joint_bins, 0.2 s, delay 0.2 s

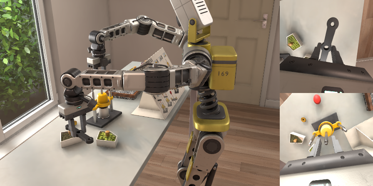R joints 112 -1 -110 59 -61 85 -93, 512 23 1104, 1 -1 -100, -54 -84 0, 35. L joints 117 62 -121 74 -77 87 -30, 480 458 1064, 0 0 -100, 62 79 0, 33. Torso joints 469. Base. Camera 96 1378 1633, 15 -90 -40, -99 -15 -3

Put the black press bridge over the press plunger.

145 132 132 128 139 142 127 80 128 128 128 128 128 128 128 50 128 128 128 128
